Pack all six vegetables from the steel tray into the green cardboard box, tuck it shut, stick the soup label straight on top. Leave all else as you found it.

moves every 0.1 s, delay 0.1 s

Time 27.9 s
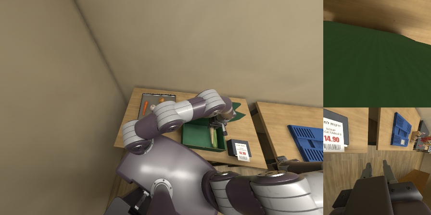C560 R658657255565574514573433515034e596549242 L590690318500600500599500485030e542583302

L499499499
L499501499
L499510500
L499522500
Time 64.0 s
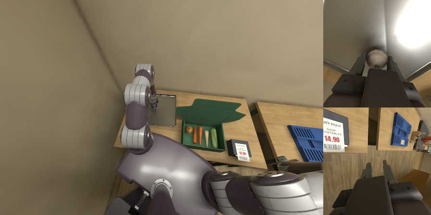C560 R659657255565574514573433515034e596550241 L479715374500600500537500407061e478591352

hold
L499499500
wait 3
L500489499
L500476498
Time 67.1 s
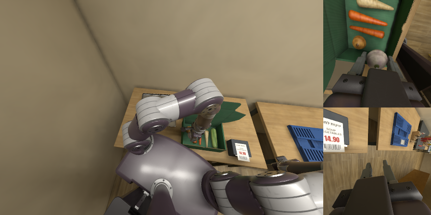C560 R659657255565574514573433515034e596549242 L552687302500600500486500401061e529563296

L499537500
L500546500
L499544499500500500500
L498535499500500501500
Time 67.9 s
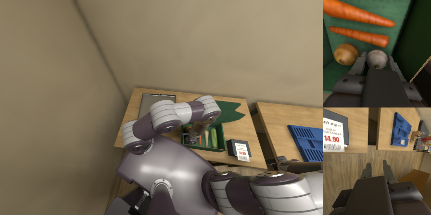C559 R659657255565574514573433515034e596549242 L551714302497600499486499401063e540588298

hold
L499499500500500500500
hold
hold
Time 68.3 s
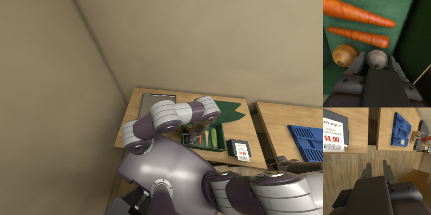C559 R659657255565574514573433515034e596550242 L551715302497600499486499401071e540588299

hold
hold
L499489499500500499500
L499477499501500498500
L499458500501500498500
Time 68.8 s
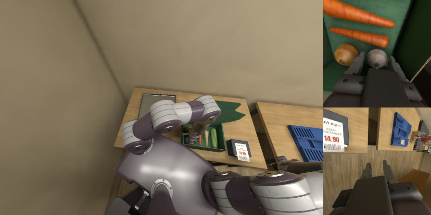C560 R659657255565574514573433515034e596550242 L552712302498600499486499401070e539587298

L499443500
L499434500500500499500
L498432499
L498432499
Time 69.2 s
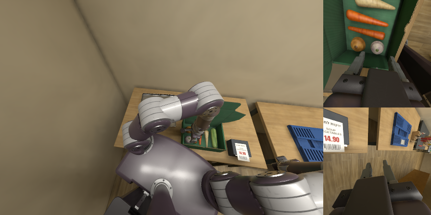C559 R659657255565574514573433515034e596550242 L552691302500600500486500401070e531567296

L498436499
L498451500
L498468500
L499484500
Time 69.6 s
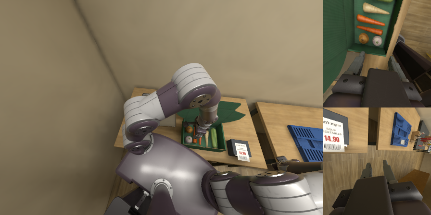C559 R659657255565574514573433515034e596550242 L552664302501600500486500401070e517548292

hold
hold
hold
hold
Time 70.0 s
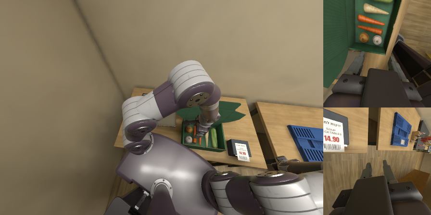C559 R659657255565574514573433515034e596550242 L552662302500600500486500401070e515546292

B497494504
B493485512
B488474522
B483463530
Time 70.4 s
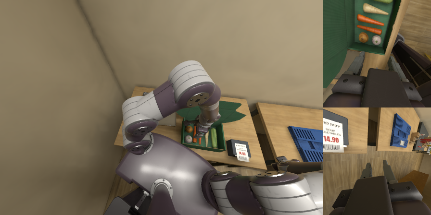C560 R659657254565574514573433515034e597550240 L552662301500600500486500401070e516546291

B479454536
B476447542
B475442546
B474440548
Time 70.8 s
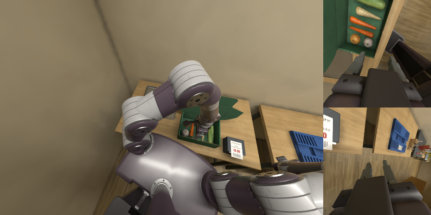C559 R659657255565574514573433515034e595550243 L552662302500600500486500401070e514546294

B474439549
B474441548
B475444545
B478449541
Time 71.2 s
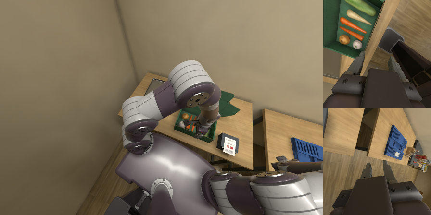C559 R659657255565574514573433515034e596550242 L552662302500600500486500401070e515546292

B481457535
B485467527
B489477518
B494488509
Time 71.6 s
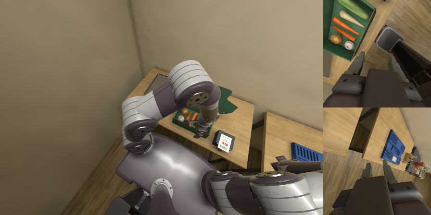C559 R658657256565575515573433515034e594549244 L551662303500600500486500401070e513546294

hold
hold
hold
hold
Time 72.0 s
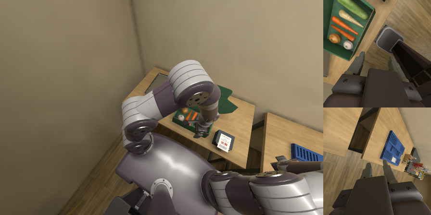C560 R658657255565574514573433515034e596549242 L552662302500600500486500401070e515546292

hold
hold
hold
hold
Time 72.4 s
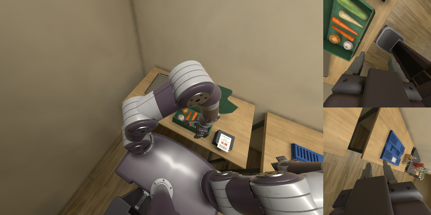C559 R659657255565575514573433515034e596550242 L552662302500600500486500401070e515546292

hold
hold
L499493507500501499500
L499485518501503497500
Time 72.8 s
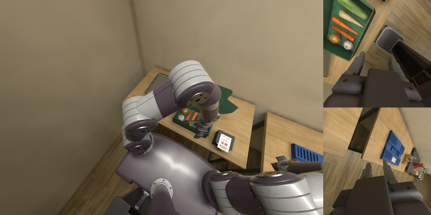C559 R659657255565574514573433515034e596549242 L552662302500600500485500401070e515546292

L498473533503506495500
L497463545504508493496
L497457552506508492500
R498499501 L497455555508509492494
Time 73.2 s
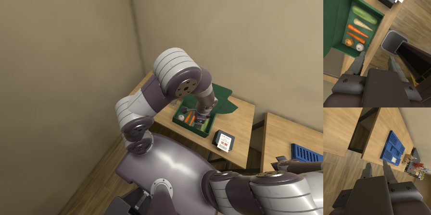C559 R659657255565574514573433515034e596550242 L552652315507600503478504402069e506541295

R497499506501498502500 L498455556510509493500
R494498513502496505503 L498455556512508493497
R490497524504494508500 L498455557513508494500
R486496534505491511505 L499456558513508495496
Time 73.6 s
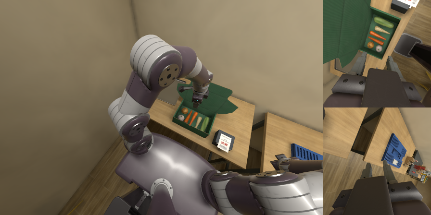C559 R658657258562576517575435516034e596549242 L551633338519597513468519407060e495535297

R485496539506489513500 L506464561513508496500
R485496540506489513507 L515475563513507497497
R484496540507489513500 L523490561513506497500
R484496540507489514500 L526505553512506497497
